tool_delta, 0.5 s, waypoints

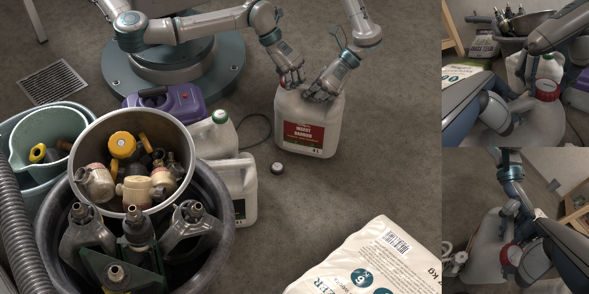R 139 1127 1177, 0 100 -1, 77 -1 -64, 41, tips 16 18 122, 22 74 123, 4 74 123, -13 66 120, -28 68 108. L 192 1161 1154, -56 81 17, 39 8 92, 12, tips 11 -30 121, 18 -61 122, 2 -52 122, -12 -49 119, -28 -52 106. Camera 1410, -4 77 64, 100 5 0

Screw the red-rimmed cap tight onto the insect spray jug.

R500499497500500500519t500490499i500513499m500511499r500512500l500515498 L505499490500499500488t510459476i501525490m503511494r501504498l501501500
